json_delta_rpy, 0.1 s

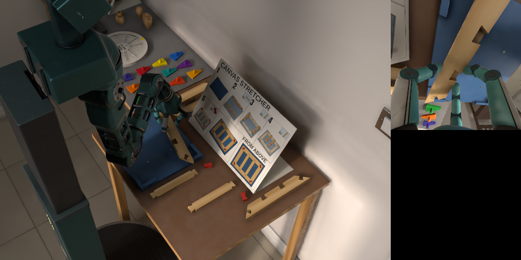R 361 160 71, -13 1 -99, -97 22 13, 45, tips 0 -39 153, 21 12 152, -25 14 151. Base. Camera -227 -881 1457, 37 53 -76, 82 -57 0

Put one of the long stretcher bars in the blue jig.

{"arm": {"position": {"x": 2.7, "y": 12.3, "z": -4.0}, "rotation": {"roll": -0.1, "pitch": -0.1, "yaw": 3.9}, "grip": 0.20}}
